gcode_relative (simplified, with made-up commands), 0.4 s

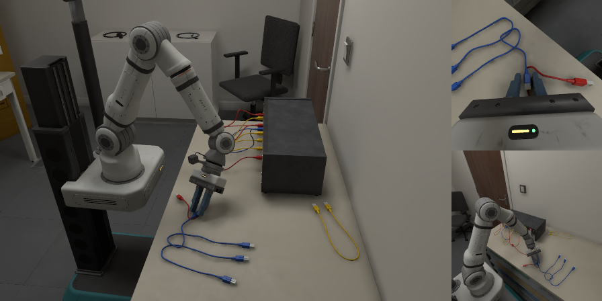R 404 -229 21, -26 -58 -77, -82 55 -13, 24. Base. Camera 629 -1067 745, -13 85 -51, 99 15 -1

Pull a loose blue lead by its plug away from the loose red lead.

G91 G1 X0.0 Y0.0 Z0.0 A0.0 B0.0 C0.0 S0.0
